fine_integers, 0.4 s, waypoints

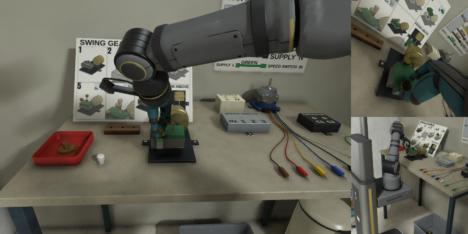R 394 319 940, -1 1 -100, 89 -45 -2, 10, tips 12 24 104, 13 55 105, 6 38 53. Base. Camera -33 319 1179, 90 -8 -42, -7 -100 4
39418,31914,94025,-26567,-16432,76,1017,1249,2378,10375,1252,5519,10490,559,3792,5310,0,0,0

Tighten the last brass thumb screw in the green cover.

39365,31953,93975,-29976,-9477,16,0,1539,3755,9965,1478,4085,10026,559,3800,5311,0,8,1
